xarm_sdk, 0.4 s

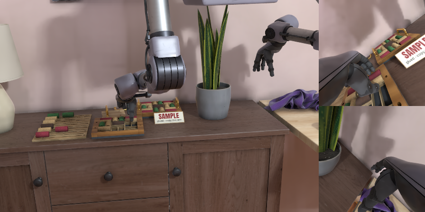R 301 -329 185, 0 1 -100, 100 0 0, 96, tips 15 -12 123, 26 105 124, 5 106 125, -16 106 122, -40 102 103. L 346 245 47, 27 -5 -96, -95 17 -27, 34, tips 15 -22 124, 23 -71 125, 5 -71 125, -12 -41 59, -27 -39 53. Base. Camera -1003 505 499, 92 -26 -29, -28 -96 -3
right.set_servo_cartesian([301.2, -328.7, 185.2, 179.8, -0.8, 90.1])
right.set_gripper_position(850)
right.move_thumb(15.0, -12.0, 123.1)
right.move_index(25.9, 105.4, 124.4)
right.move_middle(5.0, 106.3, 125.3)
right.move_ring(-16.1, 106.2, 121.7)
right.move_little(-39.7, 102.0, 103.2)
left.set_servo_cartesian([346.1, 244.8, 47.2, -164.2, -0.1, -100.2])
left.set_gripper_position(304)
left.move_thumb(14.8, -21.6, 124.1)
left.move_index(22.7, -71.3, 125.2)
left.move_middle(5.0, -70.5, 124.9)
left.move_ring(-11.5, -40.6, 58.7)
left.move_little(-27.4, -38.8, 53.4)
base.move(0.0, 0.0, 0.0)

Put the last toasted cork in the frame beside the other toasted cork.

right.set_servo_cartesian([301.0, -328.5, 185.4, 179.9, -0.9, 90.2])
left.set_servo_cartesian([357.2, 296.6, 109.8, -166.7, -0.3, -100.7])
left.set_gripper_position(328)
left.move_thumb(14.8, -20.6, 124.1)
left.move_index(22.9, -72.7, 125.0)
left.move_middle(5.0, -73.1, 125.4)
left.move_ring(-11.4, -40.0, 66.0)
left.move_little(-27.4, -37.8, 58.4)
base.move(-0.1, 0.2, 0.0)
